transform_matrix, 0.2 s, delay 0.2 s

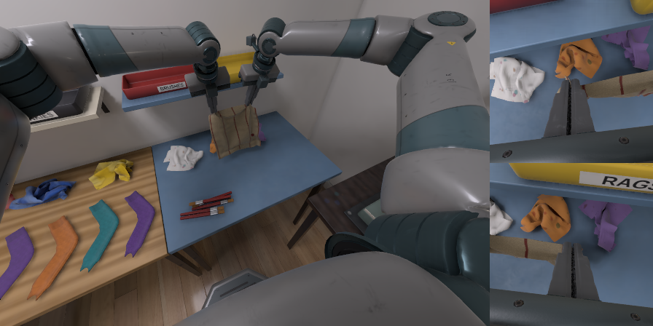R 713 -293 297, 41 8 -91, 4 -100 -7, 2. L 714 -141 299, 40 -8 -91, -3 -100 7, 2. Base. Head -23 49. Camera 128 -33 650, 60 -25 -76, -38 -92 0
right matrix: 0.912 0.042 0.407 0.713 0.010 -0.997 0.079 -0.293 0.409 -0.068 -0.910 0.297; gripper: 0.002
left matrix: 0.915 -0.033 0.402 0.714 -0.001 -0.997 -0.080 -0.141 0.403 0.073 -0.912 0.299; gripper: 0.002
base: 0.000 0.000 0.000
head: -0.395 0.858

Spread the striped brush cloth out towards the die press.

right matrix: 0.874 0.048 0.484 0.741 0.011 -0.997 0.079 -0.332 0.486 -0.064 -0.871 0.277; gripper: 0.000
left matrix: 0.875 -0.043 0.482 0.742 -0.001 -0.996 -0.087 -0.180 0.484 0.076 -0.872 0.278; gripper: 0.000
